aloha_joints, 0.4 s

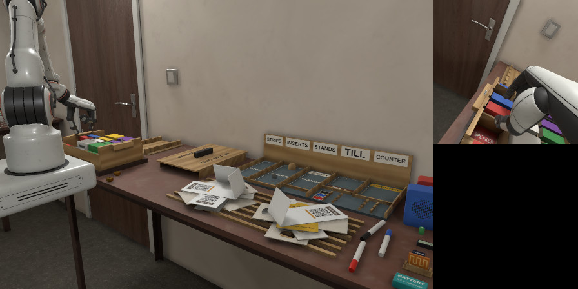R joints -60 23 113 -84 39 114, 470 488 154, 12 17 -98, 99 -1 12, 30, tips 21 31 177, 22 103 178, 9 62 105, -14 58 93, -30 55 84. Torso joints 580. Base. Camera -318 -1016 470, 74 63 -25, 64 -76 -2
[-1.042, 0.408, 1.970, -1.467, 0.680, 1.994, 0.22, 0.021, 0.031, 0.177, 0.022, 0.103, 0.178, 0.009, 0.062, 0.105, -0.014, 0.058, 0.093, -0.030, 0.055, 0.084, 0.580, 0.000, 0.000, 0.000]

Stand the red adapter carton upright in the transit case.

[-1.037, 0.474, 1.760, -0.959, 0.808, 1.385, 0.31, 0.021, 0.023, 0.177, 0.021, 0.110, 0.178, 0.009, 0.062, 0.106, -0.014, 0.058, 0.093, -0.030, 0.055, 0.083, 0.580, 0.000, 0.000, 0.000]
